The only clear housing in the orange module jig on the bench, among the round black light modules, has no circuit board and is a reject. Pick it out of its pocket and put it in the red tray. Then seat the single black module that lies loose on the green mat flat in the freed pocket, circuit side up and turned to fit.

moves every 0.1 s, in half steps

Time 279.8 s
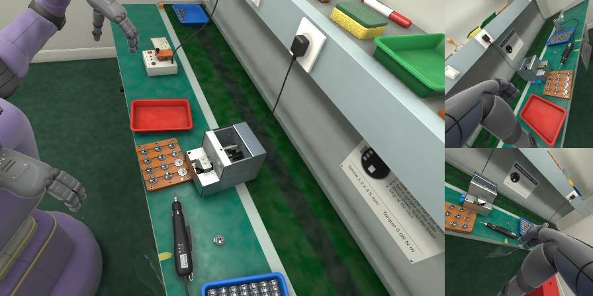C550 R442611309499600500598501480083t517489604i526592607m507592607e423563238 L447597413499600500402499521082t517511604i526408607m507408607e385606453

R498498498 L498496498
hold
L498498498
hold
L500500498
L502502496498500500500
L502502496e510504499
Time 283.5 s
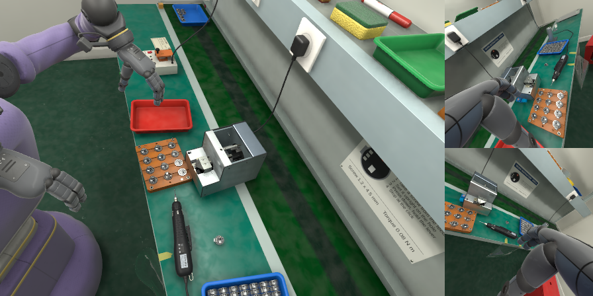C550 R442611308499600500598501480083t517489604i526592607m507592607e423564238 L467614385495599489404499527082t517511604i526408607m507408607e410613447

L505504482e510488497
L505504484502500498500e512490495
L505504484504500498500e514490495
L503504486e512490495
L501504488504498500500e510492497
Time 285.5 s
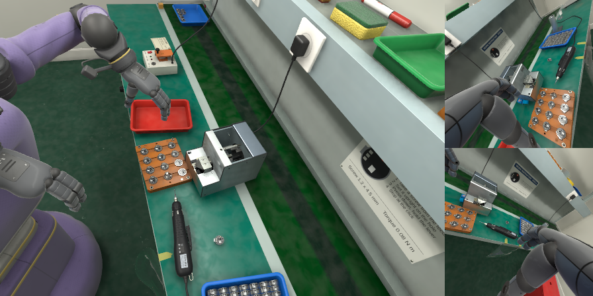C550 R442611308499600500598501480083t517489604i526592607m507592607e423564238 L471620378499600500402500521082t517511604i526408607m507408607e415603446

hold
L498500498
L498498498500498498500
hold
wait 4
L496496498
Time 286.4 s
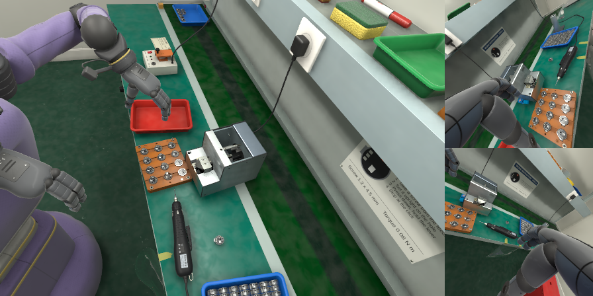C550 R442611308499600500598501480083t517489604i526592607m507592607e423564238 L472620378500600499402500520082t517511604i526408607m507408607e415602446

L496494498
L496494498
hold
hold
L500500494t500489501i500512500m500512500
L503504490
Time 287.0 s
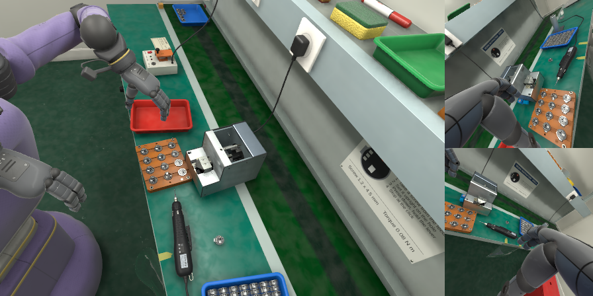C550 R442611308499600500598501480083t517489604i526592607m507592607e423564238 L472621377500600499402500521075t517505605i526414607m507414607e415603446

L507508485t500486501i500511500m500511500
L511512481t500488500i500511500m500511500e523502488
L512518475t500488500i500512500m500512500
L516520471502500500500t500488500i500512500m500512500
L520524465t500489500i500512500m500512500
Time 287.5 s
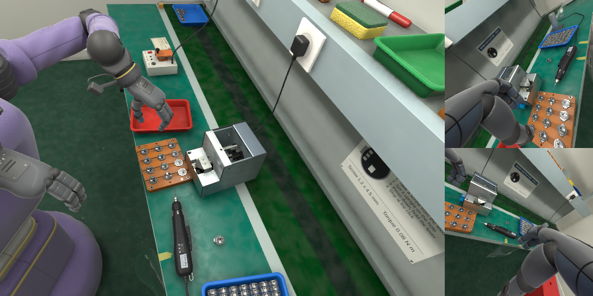C550 R442611308499600500598501480083t517489604i526592607m507592607e423564238 L475625372500600500402500520042t517489606i526430607m507430607e422604443

L523528460t500490500i500512500m500512500
L525532458t500491500i500511500m500511500
L525534460t500492500i500506500m500506500
L523534460t500497500i500504500m500504500
L521538462t500501499i500502499
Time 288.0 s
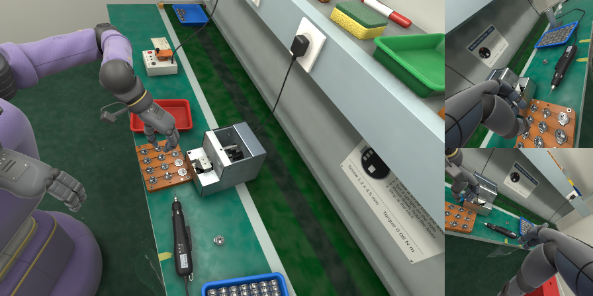C550 R442611308499600500598501480083t517489604i526592607m507592607e423564238 L483635361499600500402499521016t517476606i526444607m507444607e433609435

L520540467t501494498i500506498m500504499
L516542471t500498500i500500499m500500499
L512540477i500499500m500499500
L509538483
L503532490
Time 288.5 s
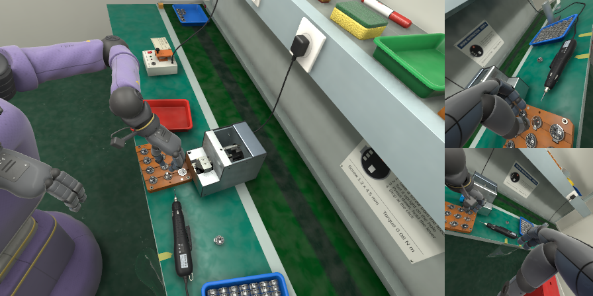C550 R442611308499600500598501480083t517489604i526592607m507592607e423564238 L487648354500600500402500521014t517475606i526445606m507445606e438615430

L500526496
L498520498e500502500
L498514498
L498508498
L498506500
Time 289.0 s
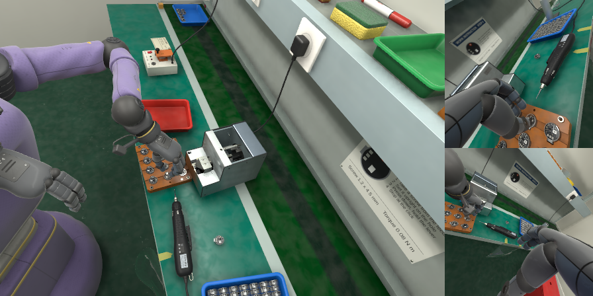C550 R442611308499600500598501480083t517489604i526592607m507592607e423564238 L488653354500600500402500521014t517475606i526445606m507445606e438616430

L498502500
hold
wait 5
L498504498
L498514498
L498518498500502500500
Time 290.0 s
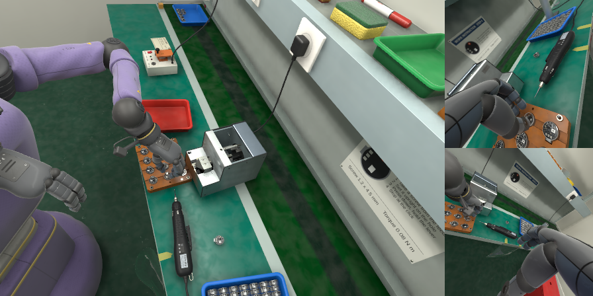C550 R442611308499600500598501480083t517489604i526592607m507592607e423564238 L488655354500600500402500521014t517475606i526445606m507445606e437617430

L498518498
L498514500
L500510500
hold
hold
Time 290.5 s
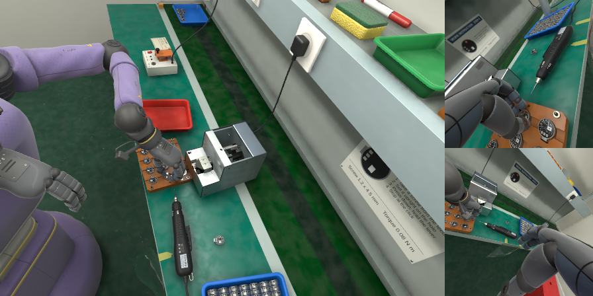C550 R442611308499600500598501480083t517489604i526592607m507592607e423564238 L488659354500600500402500521014t517475606i526445606m507445606e437619430

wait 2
Lt500495500i500505500m500505500
hold
Lt500495500i500505500m500505500
Lt500494500i500505500m500499500
Lt500493500i500505500
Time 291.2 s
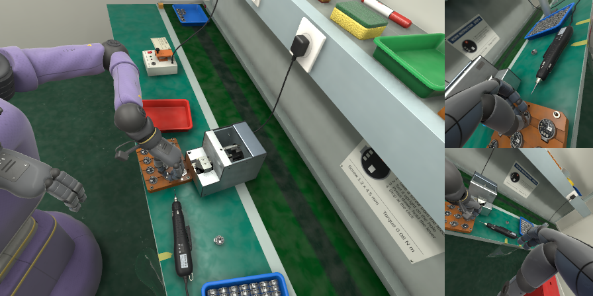C550 R442611308499600500598501480083t517489604i526592607m507592607e423564238 L488659354500600500402500521005t517470606i526450607m507450607e437619430

Lt500499500i500505500
hold
hold
hold
Lt500496499i500501499m500501499
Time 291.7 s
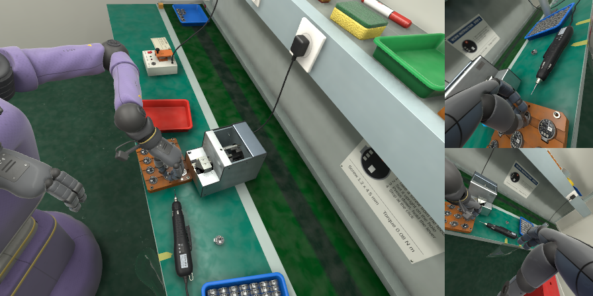C550 R442611308499600500598501480083t517489604i526592607m507592607e423564238 L488658354500600500402500521004t516470606i526450607m507450607e437619430

Lt501492498i500504498m500502499
Lt501489497i500506498m500504499
Lt502487496i500508497
Lm500505498
hold
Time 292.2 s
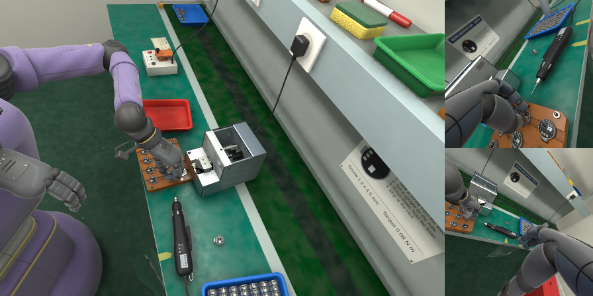C550 R442611308499600500598501480083t517489604i526592607m507592607e423564238 L488658354500600500402500521004t516470606i526450607m507450607e437619430

hold
L498496498
L498492498
L498488498
L498482498
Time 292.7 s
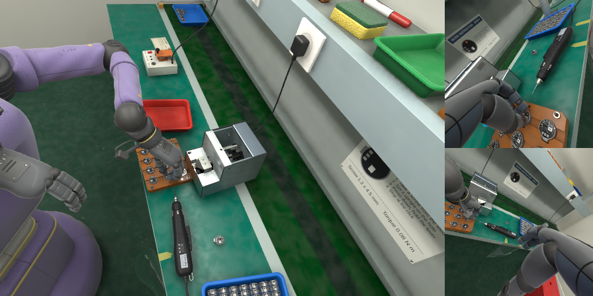C550 R442611308499600500598501480083t517489604i526592607m507592607e423564238 L488658354500600500402500521004t516470606i526450607m507450607e437618430

L498474498
L496470498
L496478498
hold
hold
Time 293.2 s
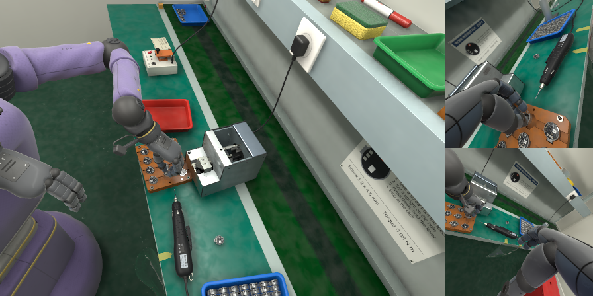C550 R442611308499600500598501480083t517489604i526592607m507592607e423564238 L488653354500600500402500521004t516470606i526450607m507450607e437617430

hold
L498486502
L497474508
L492470529
L488472553
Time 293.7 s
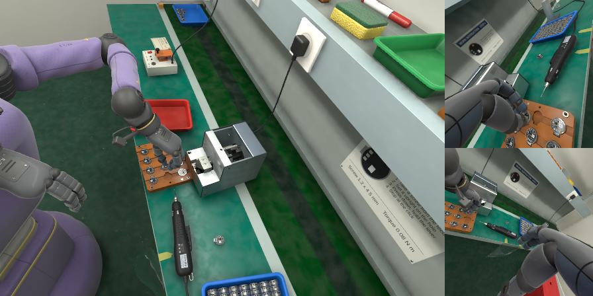C550 R442611308499600500598501480083t517489604i526592607m507592607e423564238 L487648358500600500402500521004t516470606i526450607m507450607e435615432

L483480575
L480488590
L479492596
L479496596
L480496594
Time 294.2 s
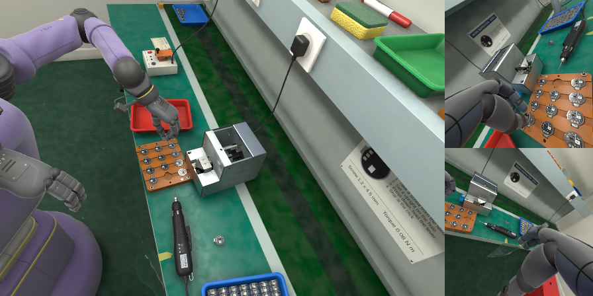C550 R442611308499600500598501480083t517489604i526592607m507592607e423564238 L482646383500600500402500521004t516470606i526450607m507450607e413607447

L481498596
L479502596
L480510592
L484526581e444480508
L485542567502500500500e460490505
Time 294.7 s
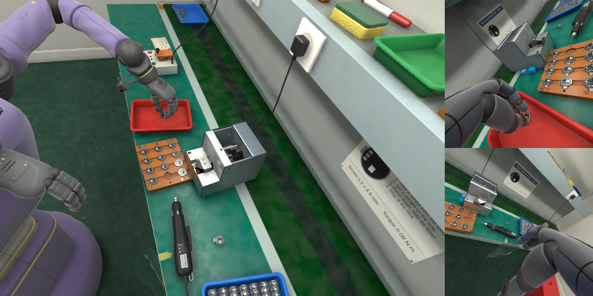C550 R442611308499600500598501480083t517489604i526592607m507592607e423564238 L478650406500600500402500521004t516470606i526450607m507450607e392598452

L491544539
L495542514
L498530502
L498518498
L498506498
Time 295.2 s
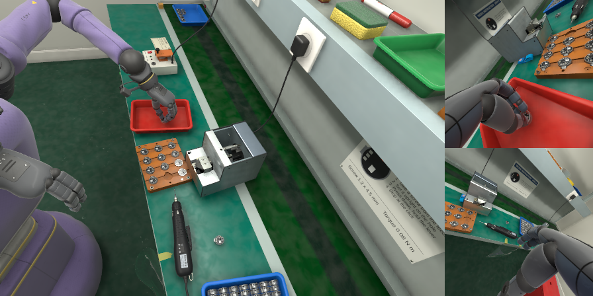C550 R442611308499600500598501480083t517489604i526592607m507592607e423564238 L477660412500600500402500521004t516470606i526450607m507450607e390597452

hold
hold
L498494498t502488496i500507497m500504498
L498492498t502492497i500504498m500502499
Lt501499499i500499499m500498499
Lt501504500i500496500m500496500
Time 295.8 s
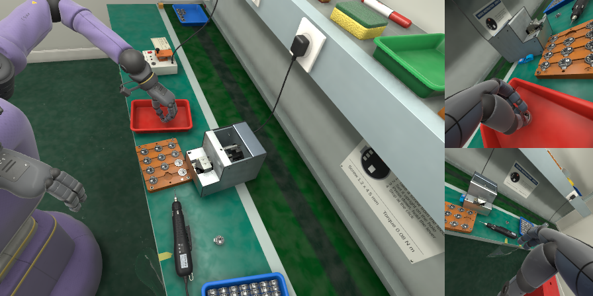C550 R442611308499600500598501480083t517489604i526592607m507592607e423564238 L477660412500600500402500521004t516469606i526450607m507450607e390597452

Lt501506500i500495500m500495500
Lm500497500
Lt500503500i500499500
Lt500501500
L498494498
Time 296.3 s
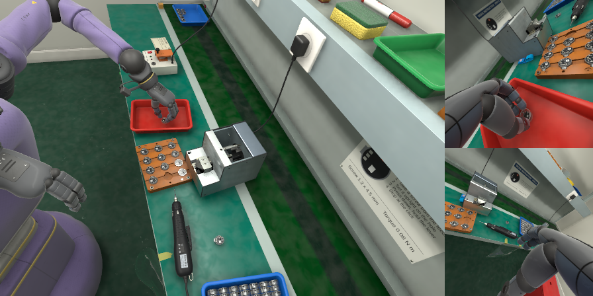C550 R442611308499600500598501480083t517489604i526592607m507592607e423564238 L477660412500600500402500521014t517475606i526445607m507445607e390597452

L498488498
L498478498
L500464494
L501450482500502498500
L507450455500512500500
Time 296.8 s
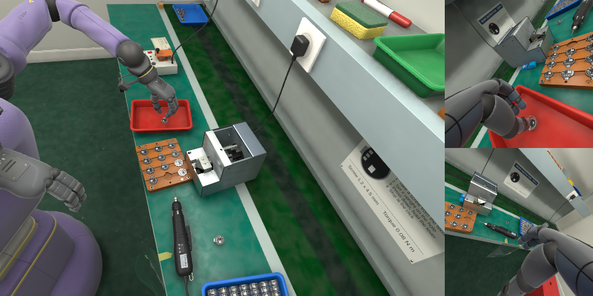C550 R442611308499600500598501480083t517489604i526592607m507592607e423564238 L477651409500600501403500523014t517475606i526445607m507445607e389597452

L517456429500522500500
L522470410500530500500
L523484402500534500500
L523492400500536500500
L523496400500536500500
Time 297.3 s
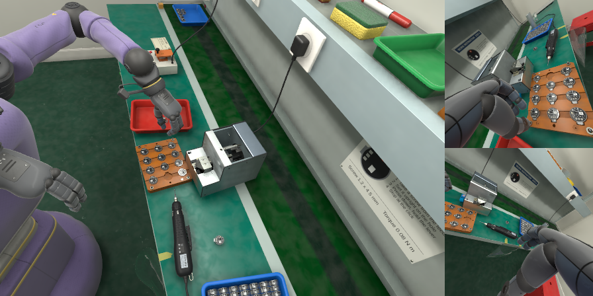C550 R442611309499600500598501480083t517489604i526592607m507592607e423564238 L484646384500600500414500551014t517475606i526445607m507445607e408604449

L523496400500536500500
L525496400500536500500e589532454
L531496402500536500500e588526446
L536496405500534500500e586522438
L542498407500530500500
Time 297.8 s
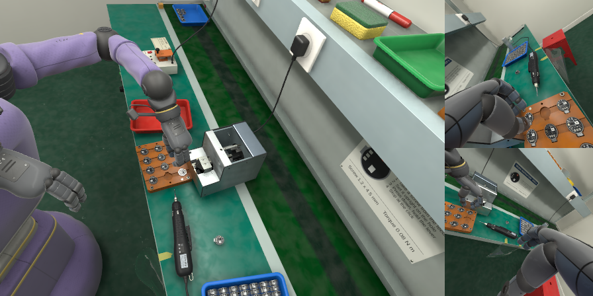C550 R442611308499600500598501480083t517489604i526592607m507592607e423564238 L493646357500600501436499577014t517475606i526445607m507445607e432612435

L546496411500524500500
L550496412500514498500
L556496416
L561496420
L561496422
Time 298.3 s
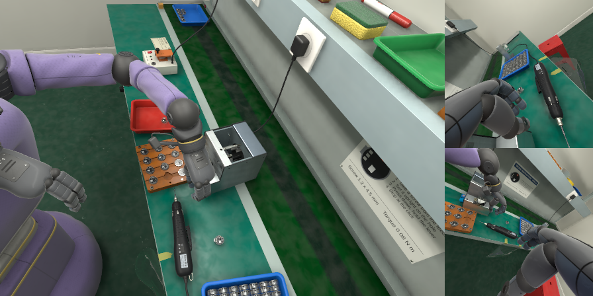C550 R442611308499600500598501480083t517489604i526592607m507592607e423564238 L509646334500600501443499582014t517475606i526445607m507445607e450616413

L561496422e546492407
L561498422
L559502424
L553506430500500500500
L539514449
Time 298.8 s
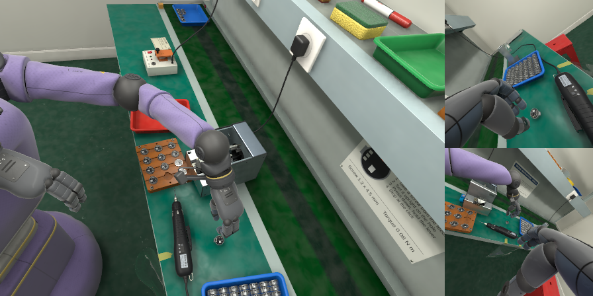C550 R442611308499600500598501480083t517489604i526592607m507592607e423564238 L524647316500600501443499582014t517475606i526445607m507445607e460614386

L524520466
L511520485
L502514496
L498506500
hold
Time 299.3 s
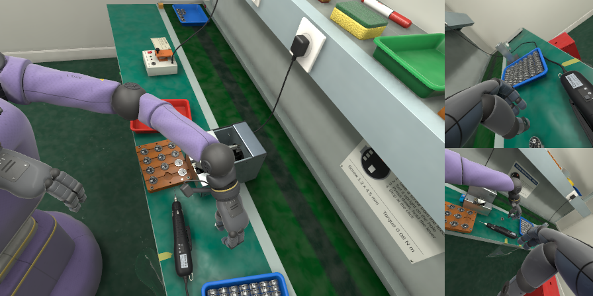C550 R442611308499600500598501480083t517489604i526592607m507592607e423564238 L528652311500600501443499582014t517475606i526445607m507445607e461615379

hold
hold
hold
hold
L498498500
